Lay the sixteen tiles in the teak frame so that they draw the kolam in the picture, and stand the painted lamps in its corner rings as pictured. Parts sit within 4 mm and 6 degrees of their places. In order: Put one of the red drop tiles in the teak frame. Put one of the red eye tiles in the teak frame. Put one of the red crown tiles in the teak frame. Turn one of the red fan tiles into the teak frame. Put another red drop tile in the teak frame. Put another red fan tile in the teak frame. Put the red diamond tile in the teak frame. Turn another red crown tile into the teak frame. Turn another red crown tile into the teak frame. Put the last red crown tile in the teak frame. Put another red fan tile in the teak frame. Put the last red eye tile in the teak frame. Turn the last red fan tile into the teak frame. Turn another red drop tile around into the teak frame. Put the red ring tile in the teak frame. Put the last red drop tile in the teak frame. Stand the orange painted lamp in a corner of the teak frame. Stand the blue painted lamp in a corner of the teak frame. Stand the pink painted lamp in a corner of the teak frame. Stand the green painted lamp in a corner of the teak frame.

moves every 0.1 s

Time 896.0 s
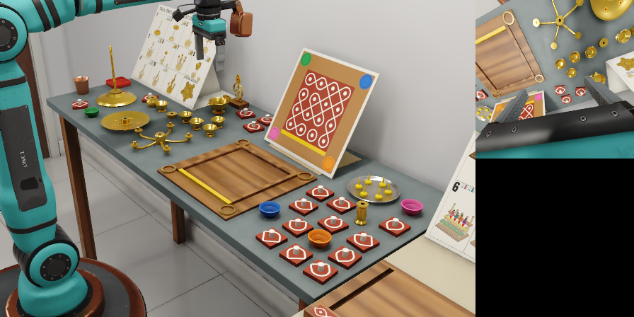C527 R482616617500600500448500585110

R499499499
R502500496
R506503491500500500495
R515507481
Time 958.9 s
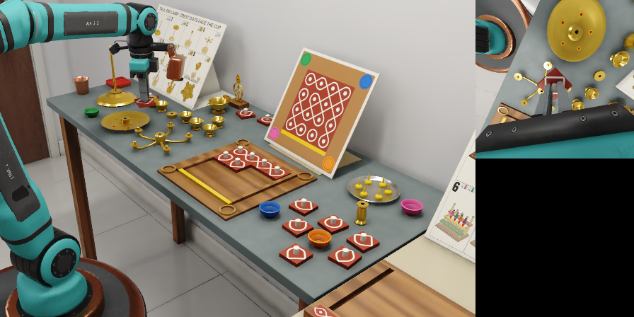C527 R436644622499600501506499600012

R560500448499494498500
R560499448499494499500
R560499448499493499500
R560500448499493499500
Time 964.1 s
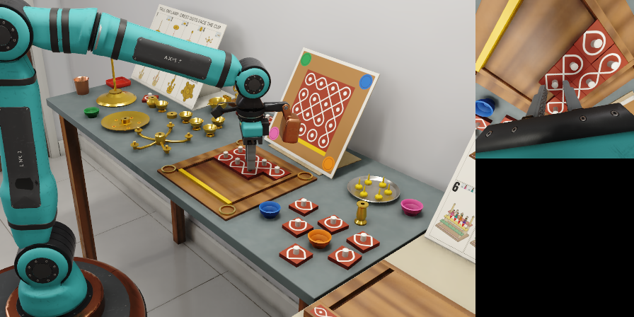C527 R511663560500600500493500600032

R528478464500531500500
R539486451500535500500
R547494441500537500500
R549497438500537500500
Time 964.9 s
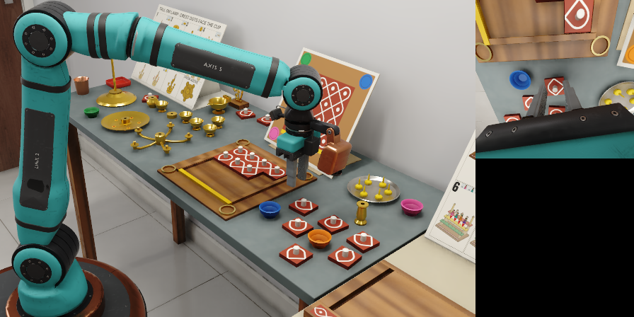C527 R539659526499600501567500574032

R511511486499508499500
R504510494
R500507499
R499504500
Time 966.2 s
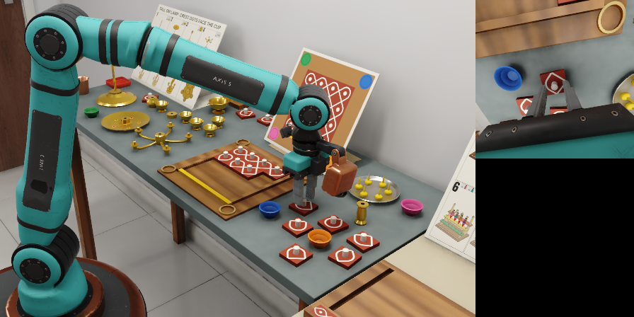C527 R542668522500600500572500569032

hold
hold
hold
R499498500500500500468
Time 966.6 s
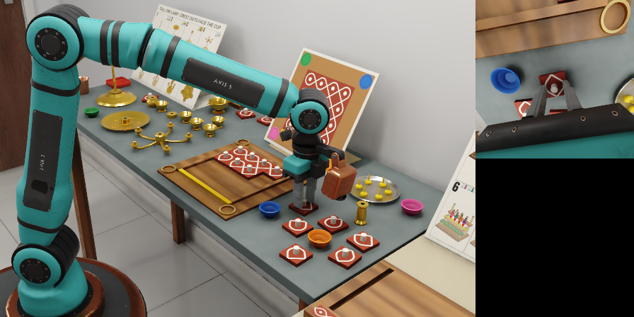C527 R542669522500600500572500569032

hold
R499499500
hold
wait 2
R499492500500495500500
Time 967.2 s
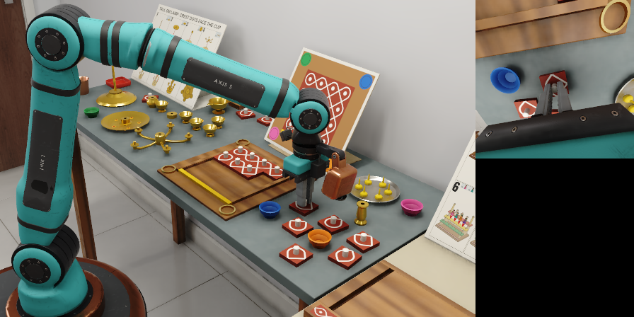C527 R542669522500600500572500569011

R498485501500488500500
R494474505500474500500
R488469512500462500500
R477471526500451499500
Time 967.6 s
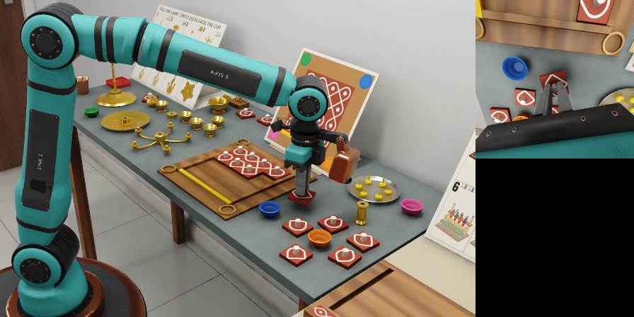C527 R540661525500600500545500589011

R467477539500446499500
R459487548500443500500
R456495551500443500500
R460503546501446501500
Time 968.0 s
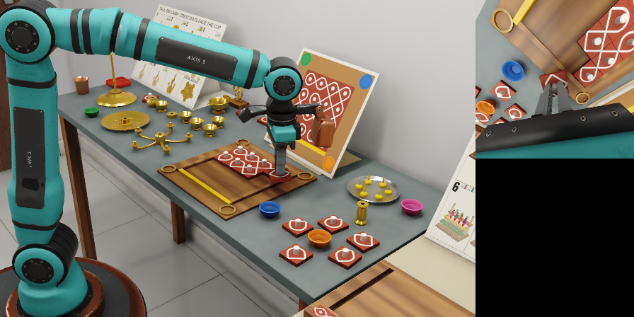C527 R526657541501600499478501597011

R466507539501451501500
R477511526501462501500
R486513516501474500500
R493513507501487500500
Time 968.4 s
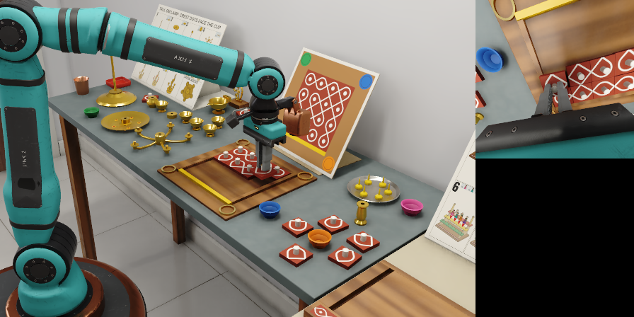C527 R519661550500600500438500578011

R497509503
R499505501500499500500
R499503500
hold
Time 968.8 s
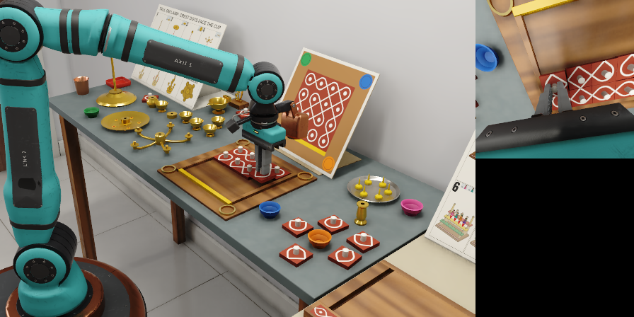C527 R518664550500600500436500577011

hold
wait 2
R499500500
R499502501
R499503501
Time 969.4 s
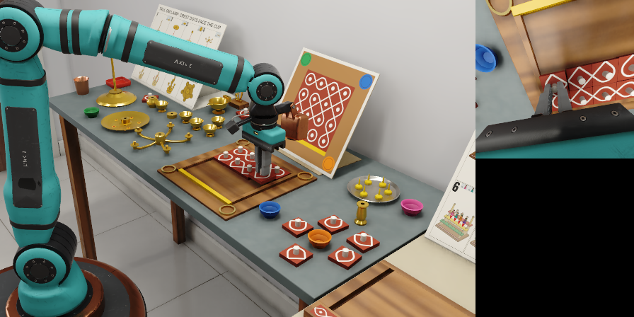C527 R518665550500600500436500577011

R499503501
R499503501
R499504502
R499505502
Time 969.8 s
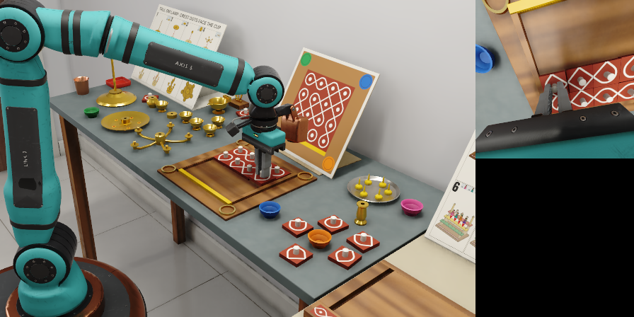C527 R518666550500600500436500577011

R500505501
hold
hold
hold
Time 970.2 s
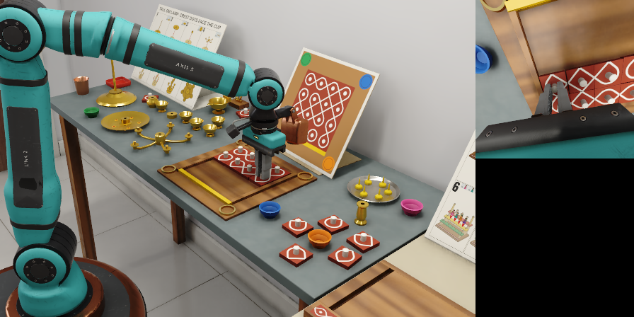C527 R519667550500600500436500577011

R499500500500500500521
hold
hold
hold
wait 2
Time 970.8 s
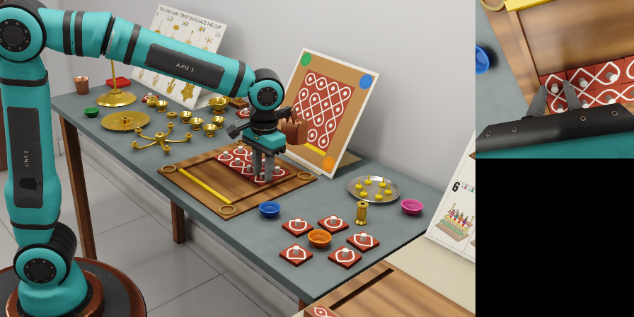C527 R519668550500600500436500577032

R499491501
R500484499
R504475494
R511473485500501500500
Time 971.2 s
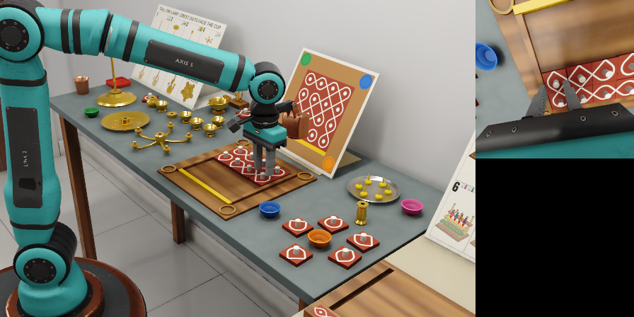C527 R519662549500600500436500577032

R523477470
R535484456500502500500
R543492447500502500500
R546497443500503500500
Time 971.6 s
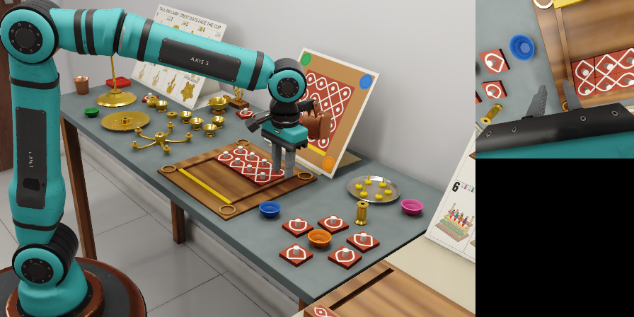C527 R532657535500600501438499578032

R546498442
R546499441499502499500
R546499441499502499500
R546499442499502499500
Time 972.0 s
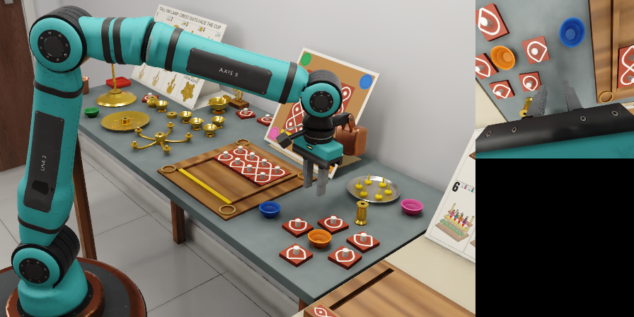C527 R549657514500600501440499580032

R546499442499502500500
R545500443499502500500
R541502449
R534504457499502499500
